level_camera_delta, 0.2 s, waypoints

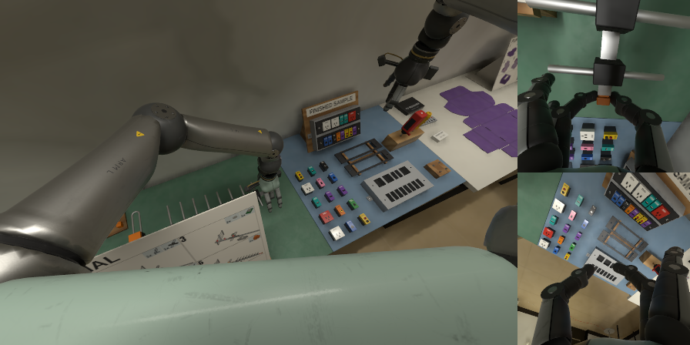R 434 433 536, 0 100 0, 45 0 89, 27, tips 0 -23 145, 23 93 137, 0 21 146, -23 102 129. L 30 739 353, -1 100 2, -43 -3 90, 13, tips 0 16 144, 23 -77 145, 0 -14 145, -23 -78 145. Base. Camera 847, 0 86 52, 100 0 0

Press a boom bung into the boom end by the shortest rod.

R499500500500500500501t500500500i500505496m500500500r500500500 L488505495499500502487t500467480i500500500m500547464r500501500 B500500500
